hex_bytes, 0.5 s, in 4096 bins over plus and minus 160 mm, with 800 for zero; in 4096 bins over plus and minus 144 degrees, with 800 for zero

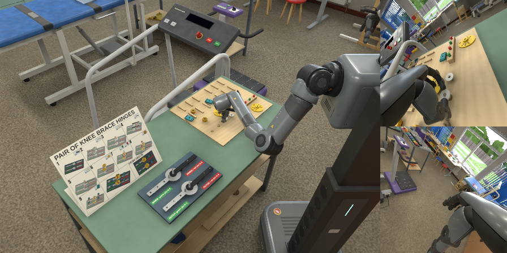R 821 667 1304, 1 100 0, 34 0 94, 96, tips 17 -13 122, 29 106 123, 6 107 125, -18 107 121. L 193 1113 1211, 0 100 1, -24 1 -97, 10, tips 17 -27 108, 25 -63 110, 6 -44 66, -13 -41 58. Base. Camera 1142, 0 70 72, 100 0 0

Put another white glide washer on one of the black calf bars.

800800800800800800000800800800800800800800800800800800800667BF5504800802798FFF8008008008008008008007F37E47FE7F37F4800800800
